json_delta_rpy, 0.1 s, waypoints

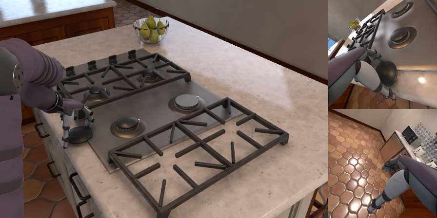R 564 22 228, 0 0 -100, 100 0 0, 114, tips 15 -24 137, 21 109 141, 4 109 141, -13 110 136, -28 111 118. L -46 701 15, 0 1 -100, -22 -98 -1, 104, tips 15 18 140, 24 -102 140, 6 -102 141, -9 -32 70, -22 -32 62. Camera 411 -19 635, -19 81 -55, 98 21 -2

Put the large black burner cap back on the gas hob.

{"right": {"position": {"x": 0.4, "y": -0.6, "z": -0.6}, "rotation": {"roll": 0.1, "pitch": 0.0, "yaw": 0.0}}, "left": {"position": {"x": -1.2, "y": -8.9, "z": 0.0}, "rotation": {"roll": -0.5, "pitch": 0.3, "yaw": 1.5}, "thumb": {"thumb_x": 0.2, "thumb_y": -0.6, "thumb_z": 0.3}, "index": {"index_x": -0.1, "index_y": 1.0, "index_z": -0.6}, "middle": {"middle_x": 0.1, "middle_y": 1.1, "middle_z": -0.4}, "ring": {"ring_x": 0.0, "ring_y": 0.0, "ring_z": 0.1}, "little": {"little_x": 0.0, "little_y": -0.1, "little_z": 0.4}}}
